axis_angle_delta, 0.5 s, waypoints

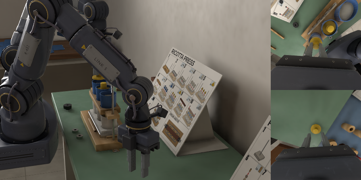R 347 -500 76, 0 0 -100, 50 -87 0, 35. L 347 13 213, 0 0 -100, -77 -64 0, 20. Base. Camera 61 -1455 645, 26 91 -32, 96 -28 0

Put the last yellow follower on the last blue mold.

right position: 0.1 0.0 -4.6; rotation: 0.53 0.79 -0.31 0.1
left position: 0.1 -0.1 -2.6; rotation: -0.96 0.26 0.10 0.1; gripper: 1.0
base: 0.0 0.0 0.0
